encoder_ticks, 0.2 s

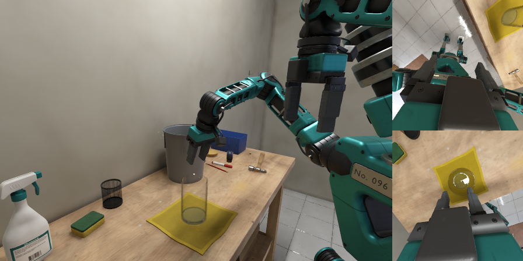R joints -28 134 34 105 -73 82 -82, 447 -342 268, 16 -30 -94, -86 -51 2, 45. L joints 148 5 -92 77 147 -104 78, 281 -40 463, 0 0 -100, 0 -100 0, 94. Torso joints 237. Camera 575 331 545, -18 -95 -25, -98 18 2
1730,3576,2435,3248,1216,2978,1118,45,3733,2105,997,2919,3718,861,2935,94,237

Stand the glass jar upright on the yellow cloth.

1728,3577,2435,3246,1215,2977,1118,45,3733,2105,996,2918,3718,861,2935,94,237
